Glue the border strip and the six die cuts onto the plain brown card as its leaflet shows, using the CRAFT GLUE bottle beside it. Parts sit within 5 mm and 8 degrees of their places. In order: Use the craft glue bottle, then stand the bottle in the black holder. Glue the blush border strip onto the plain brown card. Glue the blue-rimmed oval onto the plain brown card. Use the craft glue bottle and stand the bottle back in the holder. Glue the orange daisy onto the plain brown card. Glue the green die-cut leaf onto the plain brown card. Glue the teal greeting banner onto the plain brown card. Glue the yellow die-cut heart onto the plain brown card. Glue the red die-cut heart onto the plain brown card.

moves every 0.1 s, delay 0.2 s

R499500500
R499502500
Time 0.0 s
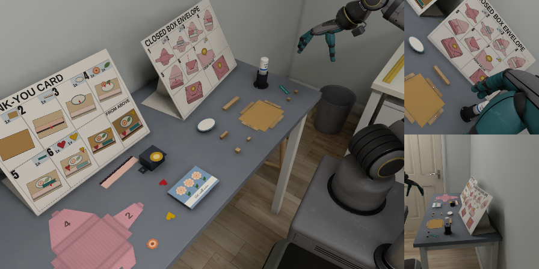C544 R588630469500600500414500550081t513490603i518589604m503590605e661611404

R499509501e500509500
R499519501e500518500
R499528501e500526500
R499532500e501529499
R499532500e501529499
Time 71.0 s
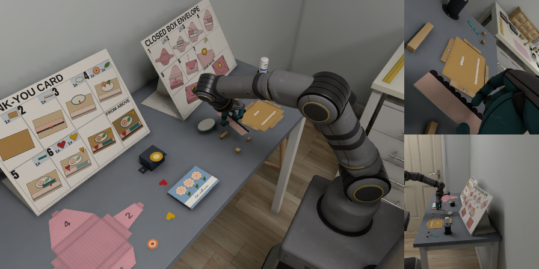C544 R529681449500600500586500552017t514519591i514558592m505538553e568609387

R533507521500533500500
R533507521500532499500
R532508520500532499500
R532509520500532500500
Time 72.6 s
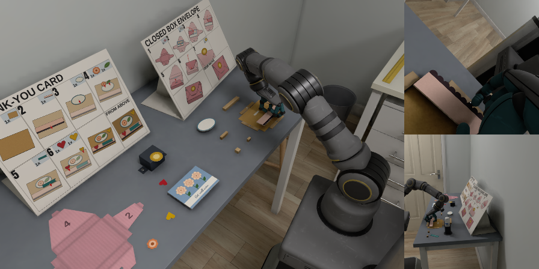C544 R563691471500600500580500439017t514519591i514558592m505538553e564623413

R498509499504501497500
R499509499t501510497i502491496
R499507500t500503499i500497499
R500504500501500499500t500499500i500501500
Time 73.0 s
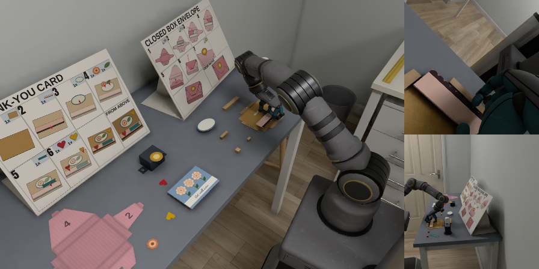C544 R563693471503600504579500439017t514519591i514558592m505538553e564624413

Rt500498500
Rt500497500i500502500
Rt499496500i499505500m500500501
Rt499498500m500499505
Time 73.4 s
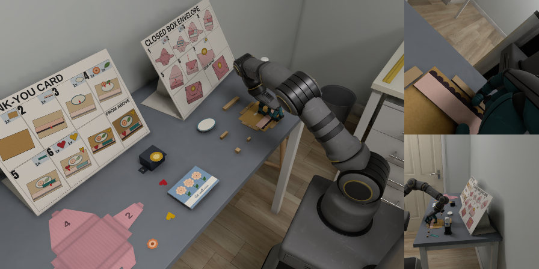C544 R563695471504600505579500439018t514518591i514559592m505538553e563624412

Ri500502500m500498506
Ri500501500m500499505
Rm500500503
R500499500499500501500
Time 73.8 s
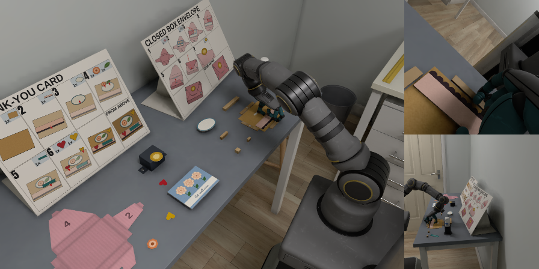C544 R563695471504600505579500439022t513515591i514563592m505536558e563624412

R500497500497500502500
R501495501496500504500t501504500i500497500m500500503
R501494501496500503500t501506500i501495500
Rt501505499i501495500
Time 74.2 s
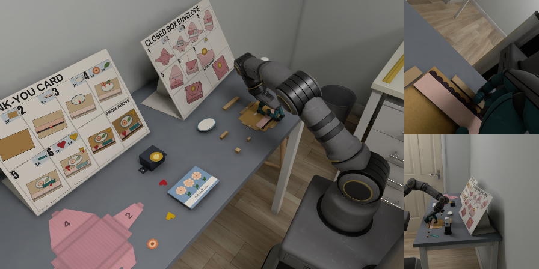C544 R563694471502600503579500439022t513515591i514563592m505537560e563624413

Ri501495500
R500500500i500497500
R500502500t500501500
R500503500
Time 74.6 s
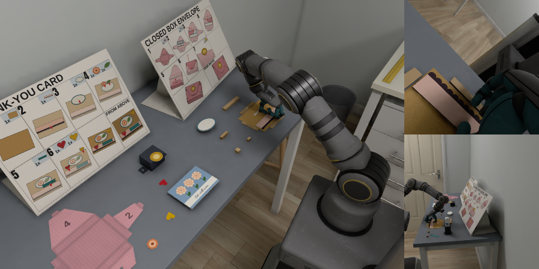C544 R563693471500600500579500439013t514521590i515557592m505536562e564624414

R500505500t500501500i501496499m500500499
R500505500i500499500m500501500
R500504500t500501500i500501500m500500501
Rm500500501
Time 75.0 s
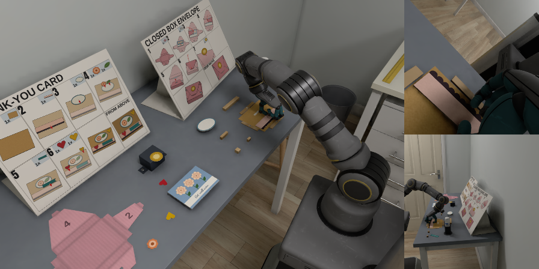C544 R563694471500600500579500439011t514522590i515554591m505536562e564624414

hold
hold
R500492500t500498500i499503501
R500483500i499504501
R500475500
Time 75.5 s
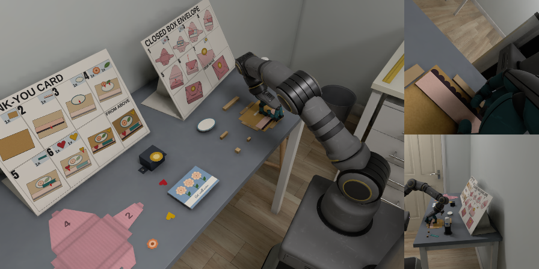C544 R563695471500600500579500439011t514523590i515555591m505537563e564625414

R500473500i500501500
R500480501i500499499
hold
R500496500i500499500
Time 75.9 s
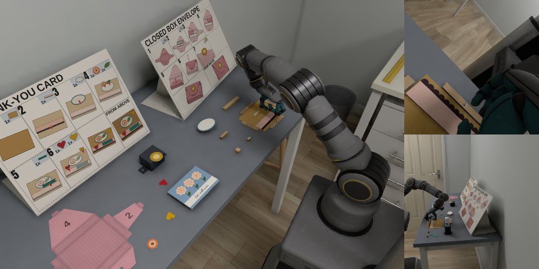C544 R563687471500600500579500439014t514521590i514559592m505537563e565623413

hold
hold
hold
Rt500500501i500501502
Rt500495507i500507508m499501509
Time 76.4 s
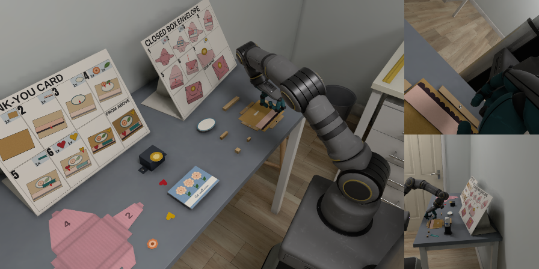C544 R563686471500600500579500439014t514521590i514558592m505537563e565622413

Rt500484513i501519513m499509526
Rt501476512i502525510m498533539
Rt501474505i504520504m499550531
Rt499483500i502509500m499543514
Rt498492499i502505499m500522501
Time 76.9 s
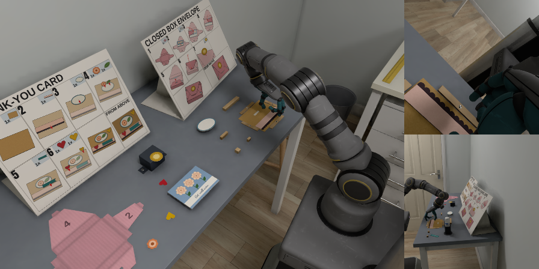C544 R563686471500600500579500439043t514506603i515578605m504546591e565622413

Rm500509499
hold
hold
hold
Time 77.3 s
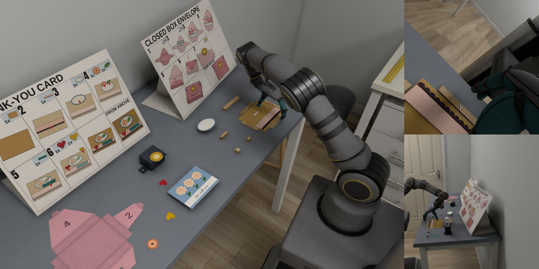C544 R563686471500600500579500439081t513490603i518589604m503588605e565622413

R496491500500493500500t500509501i500495501m500493500
R490481499500484500500i500489501m500487500
R483468497500472500500t500508501i500493501
R478460496500464500500t500505500i500495500
R475458495500458500500i500499500m500499500
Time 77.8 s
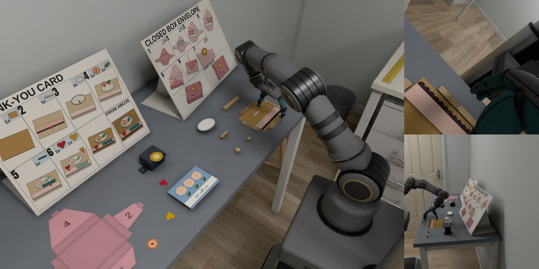C544 R562683471500600500583500444074t513496604i518583605m503583605e565621411

R474462495500455500500t500509501i500494501m500498501
R473469495500454500500t500501500i500499500m500499500
R472476495500454500500t500507500i500496500m500497500
R472482495500454500500t500498499i500500499m500501500
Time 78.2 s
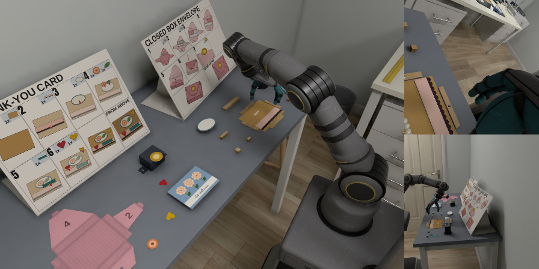C544 R554670469500600500599500486063t513502605i518578606m503577605e567614403

R472486495500453500500m500501500
R472490495500453500500
R472493495500453500500t500498500i500501500
R472496495500454500500
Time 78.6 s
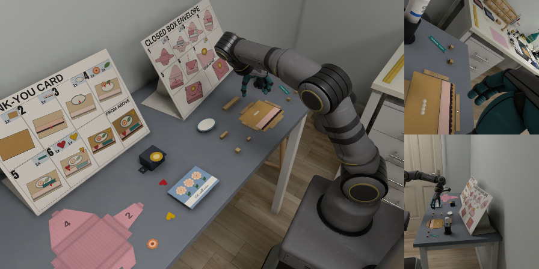C544 R545663467500600500592500540059t513504604i518576605m503576605e572608394

R473498495500454500500
R473501495500454500500
R473504495500454501500
R472507495500454501500
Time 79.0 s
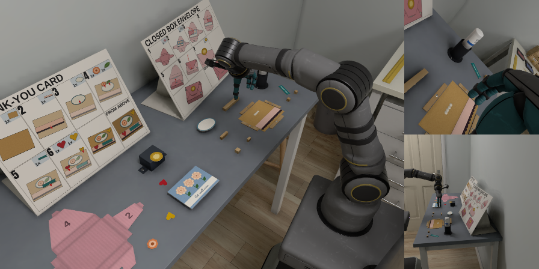C544 R535661465500600500558500582062t513502604i518577605m503577605e579603390

R472511495500453501500
R473516495500454501500
R474521495500455501500
R476525496500458501500
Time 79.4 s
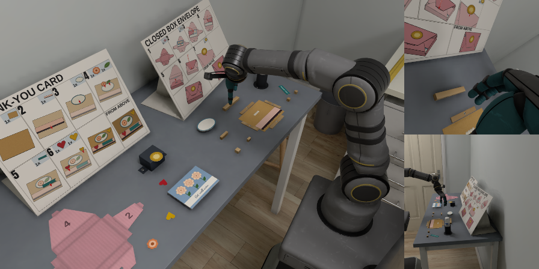C544 R526663463500600500507500600062t513502604i518577605m503577605e586601388

R477528497500461501500
R480530498500466501500
R482531499500469501500
R484530498500473501500
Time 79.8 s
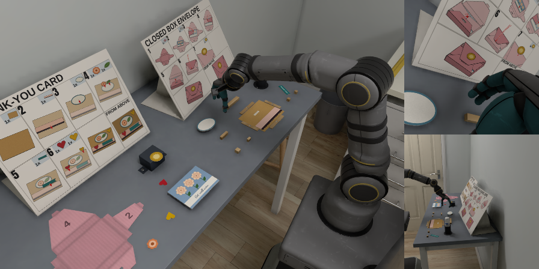C544 R517671461501600500457501590062t513502604i518577605m503577605e587600389

R487526499500477501500
R491518499500485501500
R496509500
hold
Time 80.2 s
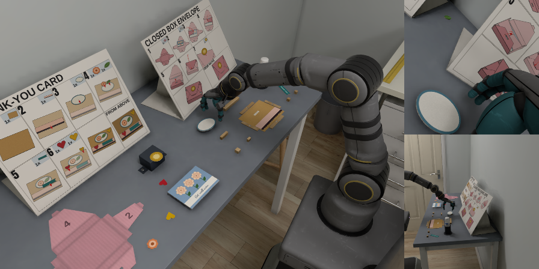C544 R511681460500600500429500571062t513502604i518577605m503577605e584602394

hold
hold
R494508499
R488515497
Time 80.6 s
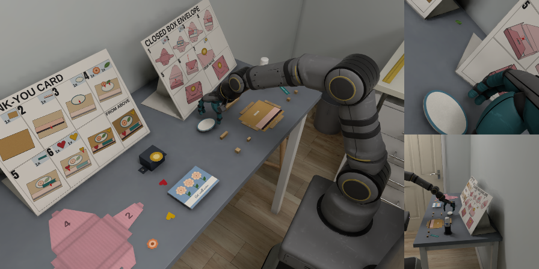C544 R510683459500600500425499566062t513502604i518577605m503577605e584603396

R488518497
R492516498
R498512499
R500508500
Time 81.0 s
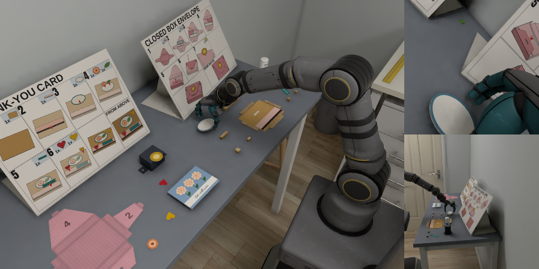C544 R507687459500600500425500566062t513502604i518577605m503577605e581604397

hold
R500502501
hold
Rt500504500i500496500m500497500
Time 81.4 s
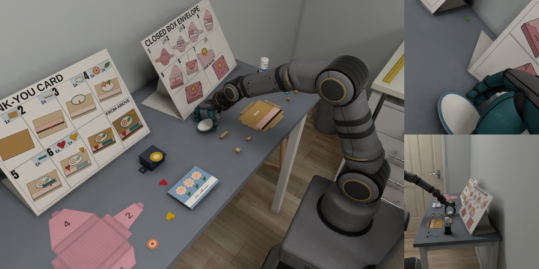C544 R507690458500600500425500566062t513502604i518577605m503577605e580605398

Rt500506500i500494500m500495500
Rt500506500m500495500
Rt500504500i500496500m500495500
Rt500503500m500499500
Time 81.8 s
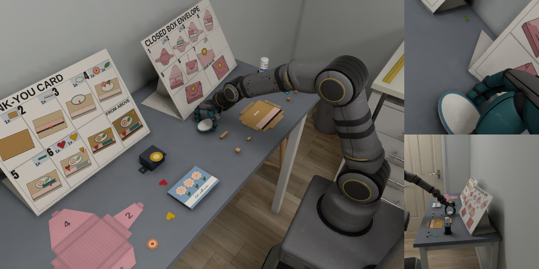C544 R507691458500600500425500566056t513505604i518573605m503574605e580605398

Rt500503500i500498500
Ri500498500m500499500
Rt500503500i500497500m500499500
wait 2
R500495500t500503500
R501490501
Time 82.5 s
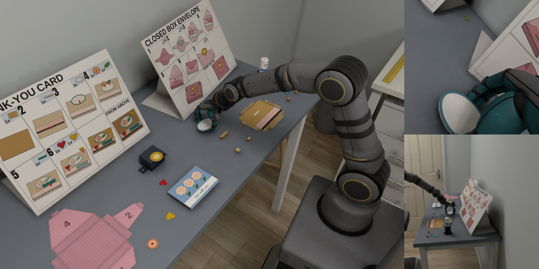C544 R507691458500600500425500566049t513509604i518570605m503571605e580605398

R508481503501499499500
R518474507502499497500
R537474514505498495500
R554480521508498493500
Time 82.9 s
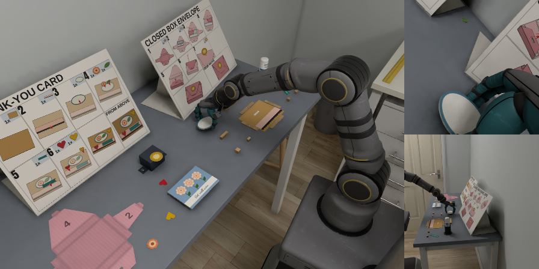C544 R507688459500600500425500566049t513509604i518570605m503571605e581604397

R567490526509497492500
R572498528510497491500
R571508527510497491500
R567514526509498491500
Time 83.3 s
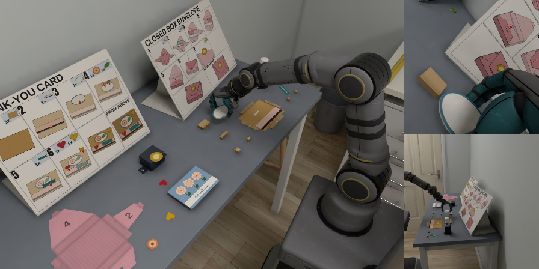C544 R523681465506599509423499564049t513509604i518570605m503571605e589601394

R556517522508498492500
R543516517506499494500
R526512510504499496500
hold
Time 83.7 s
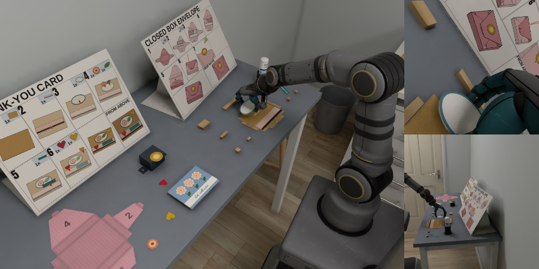C544 R546684475515597520421499561049t513509604i518570605m503571605e596599393

hold
hold
hold
hold
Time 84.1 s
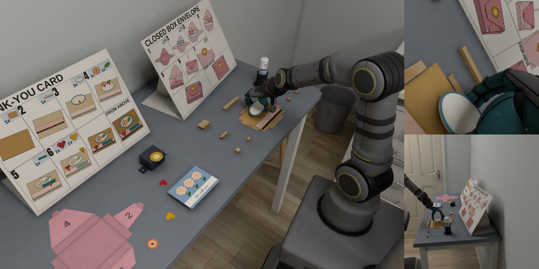C544 R552687477518596523421500561049t513509604i518570605m503571605e596599394

hold
hold
R499500500
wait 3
R500505501499500501500
R500509501498501501500
R500510501498501501500
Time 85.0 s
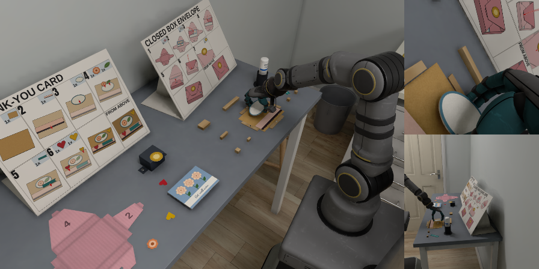C544 R552687477518596523421500561049t513509604i518570605m503571605e596599394

R500509501t501502500i500498500
Rt500501500i500499500
R500503500t500499500i500501500m500501500
Ri500502500m500502500
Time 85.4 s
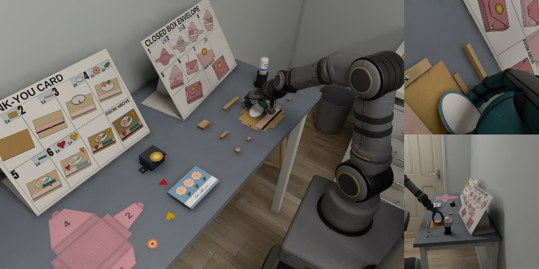C544 R552690478517596521421500561049t513509604i518570605m503571605e596600396

Rt500498500i500502500m500503500
Rt500497500i500503500m500503500
Rt500497500
hold
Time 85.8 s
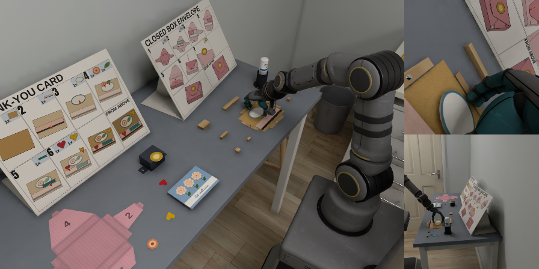C544 R552691477517596521421500561053t513507604i518572605m503573605e596600396

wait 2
R500499501
R500497501
R500495501498500501500t500503500i500497500m500497500
R502496502492500506500t500506500i500495500m500492500
R503498504485500512500i500495500m500490500
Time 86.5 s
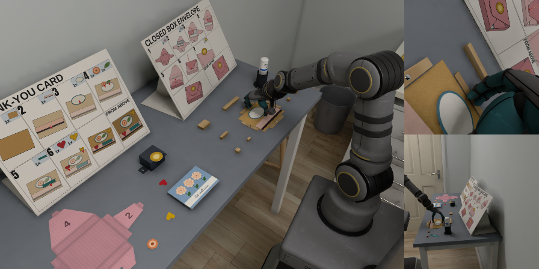C544 R552690478517596521421500561057t513505604i518574605m503574605e596600396

R503500505483500515500t500505500i500495500m500495500
R501499505485499514500t500505500i500495500m500496500
R500500503491499509500i500495500
R500501501t500501500i500499500m500499500
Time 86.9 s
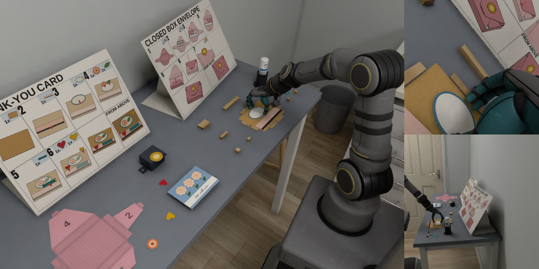C544 R553690478505600506421501561043t513511604i518567605m503566605e597601400

R499503500t500502500i500499500m500499500
R499504500t500501500i500499500
R500504500t500502500i500498500
R500504500t500501500i500499500
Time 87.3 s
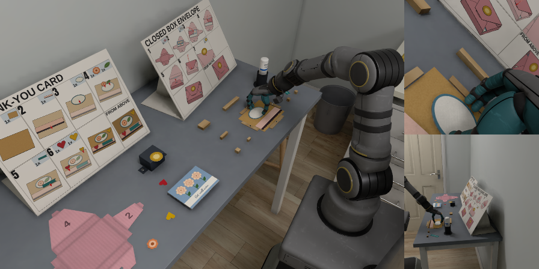C544 R552690478500600500421500561038t513514604i518565605m503564605e598602403

hold
hold
Rm500501500
hold
hold
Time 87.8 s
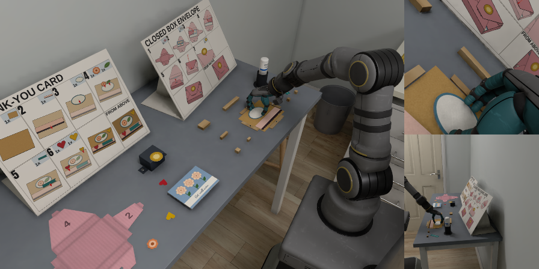C544 R552691478500600501421499561036t513515604i518563605m503563605e598602403

R501489503499501500500t500495500i500505500m500506501
R502475506499502500500i500506500
R505457516500506500500t500496500i500504500m500504500
R508447526500509500500t500499500i500501500m500501500
R512442539500513500500m500499500
R515443547500516500500i500499500m500499500
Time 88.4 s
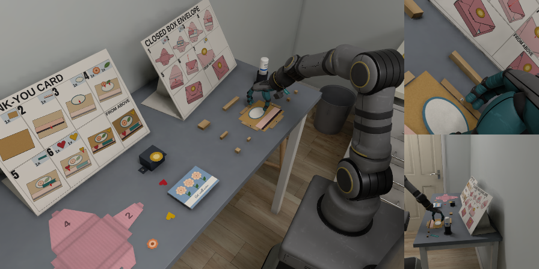C544 R553685480500600500422500563045t513511604i518568605m503569606e598601401

R517448555500519499500
R518454560500521499500
R519467563500522500500
R520480563501522500500
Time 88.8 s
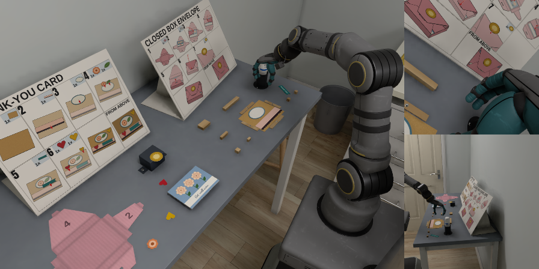C544 R557666495500600500434500575044t513511604i518568605m503568605e597602404

R518494555501519500500
R513504543501515500500
R507507526501509500500
hold
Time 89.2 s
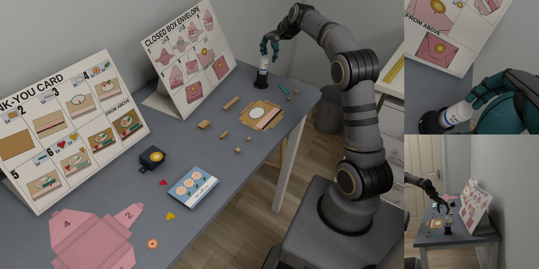C544 R563657516500600499454501589044t513511604i518568605m503568605e593610417

hold
hold
hold
R492506501
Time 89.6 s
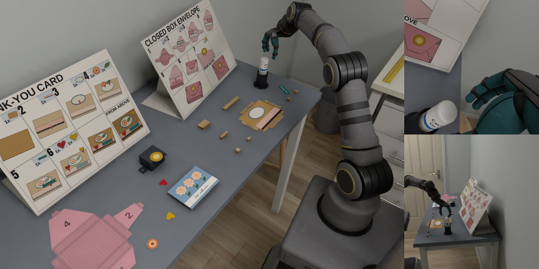C544 R565659522500600500462500592044t513511604i518568605m503568605e592615422

R486512501
R485521501
R490526501
R496528500
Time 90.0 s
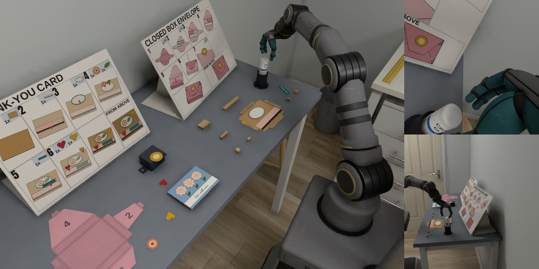C544 R562661522500600500462500592044t513511604i518568605m503568605e591615422

R499526500
R499517500
hold
hold
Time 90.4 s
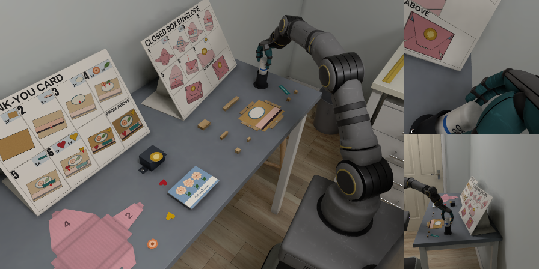C544 R560670522500600500461500592044t513511604i518568605m503568605e590616423

Rt500503500i500497500m500497500
R500500500t500505500i500495500m500495500
Rt500505500i500495500m500495500
Rt500504500i500495500m500495500
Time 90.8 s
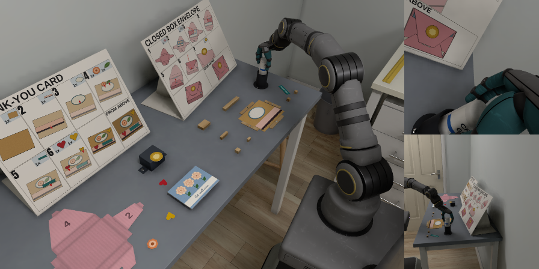C544 R560671522500600500461500592041t513512604i518566605m503566605e589616423

Rt500504500i500495500m500495500
Rt500504500i500495500m500495500
Rt500504500i500495500m500495500
Rt500504500i500495500m500494500
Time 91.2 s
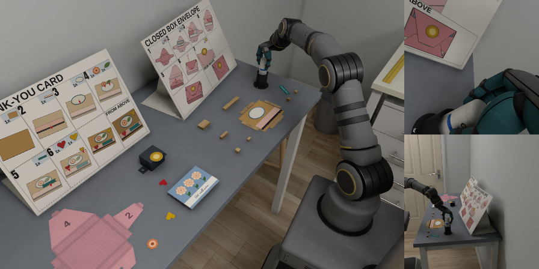C544 R560671522500600500461500592030t513517605i518560605m503560605e590616423

Rt500499500i500499500m500494500
Rt500504499i500498499m500499499
Rt500509498i500496498
Rt500508498i500497499
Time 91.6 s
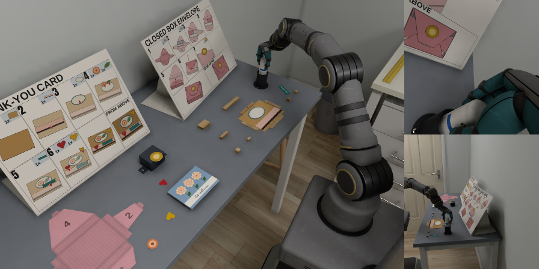C544 R560671522500600500461500592026t513517605i518556606m503555606e590616423

Rt500507499i500496499m500498499
Rm500497499
hold
hold
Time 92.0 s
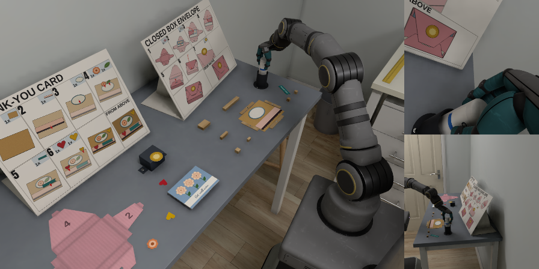C544 R560671522500600500461500592025t513519604i518557605m503557605e590616423

R500486500
R500470499
R500452496
R501445489
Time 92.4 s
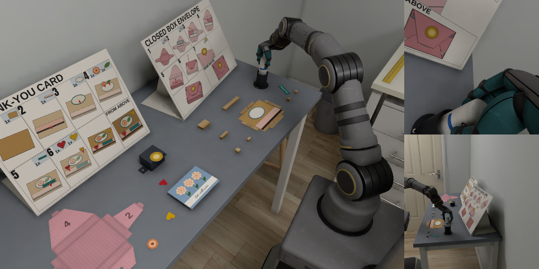C544 R560669522500600500461500592025t513519604i518556605m503557605e590616423

R504460473i499495499
R507484455t501507498
R509508439
R510521431
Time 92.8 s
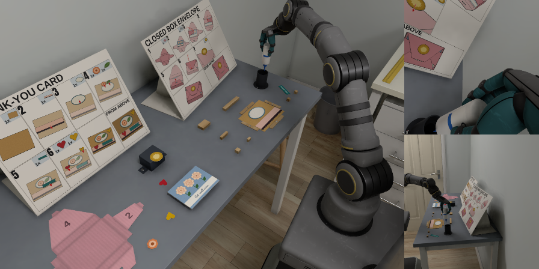C544 R561654517500600500462500592025t513519604i518556605m503557605e591613419

R510529429
R510532431
R508530442
R506525455
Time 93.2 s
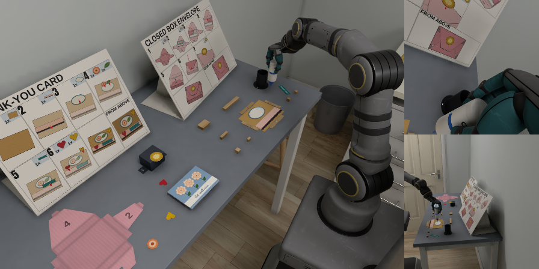C544 R565661495500600501462499592025t513519604i517556605m503557605e597601399

R503516473
hold
hold
hold
